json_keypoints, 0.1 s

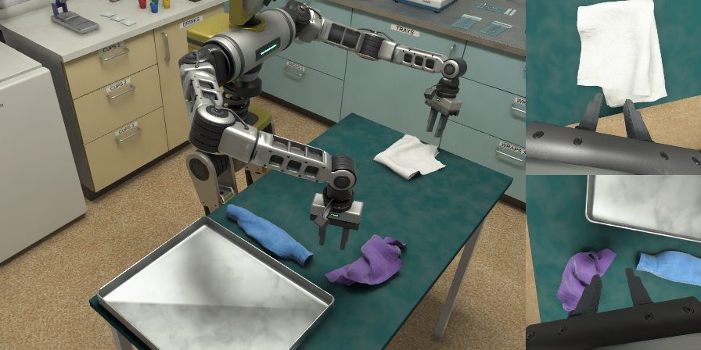R 514 -300 120, 0 1 -100, -95 -31 0, 39. L 518 361 87, 0 -23 -97, -83 55 -12, 34. Base. Camera 881 -1111 1003, -45 64 -62, 81 58 1
{"right": {"points": [513.7, -300.4, 240.2, 541.8, -290.5, 120.3, 485.7, -308.7, 120.2]}, "left": {"points": [518.3, 388.2, 203.9, 495.5, 375.9, 83.6, 540.1, 346.4, 90.3]}, "base": [0.0, 0.0, 0.000]}

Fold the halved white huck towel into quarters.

{"right": {"points": [513.8, -300.4, 240.3, 541.9, -290.4, 120.3, 485.8, -308.6, 120.2]}, "left": {"points": [528.1, 376.6, 206.7, 502.1, 365.7, 87.0, 550.6, 342.5, 90.6]}, "base": [-0.2, 0.0, 0.000]}
